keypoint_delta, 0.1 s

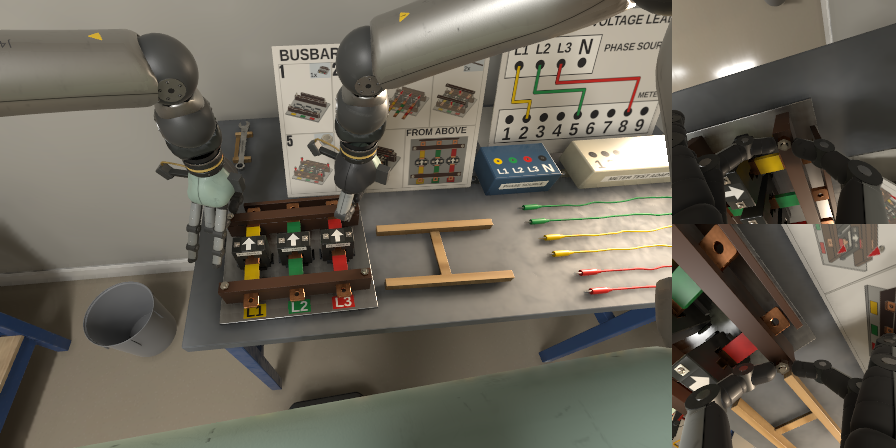R 35 528 397, -1 100 0, 44 0 90, 15, tips 0 -17 129, 23 100 132, 0 15 131, -23 103 129. L -204 529 369, 0 100 -1, 26 1 97, 15, tips 0 17 129, 23 -102 129, 0 -16 130, -23 -101 130. Base. Head -9 56. Camera 592, 0 83 56, 100 0 0

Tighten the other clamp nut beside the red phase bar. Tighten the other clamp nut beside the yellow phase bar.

R500500500503500509495500491t500505500i500503497m500495500r500499500 L500500499498500493502500511t500495500m500505500r500499499 B500500500 E501500
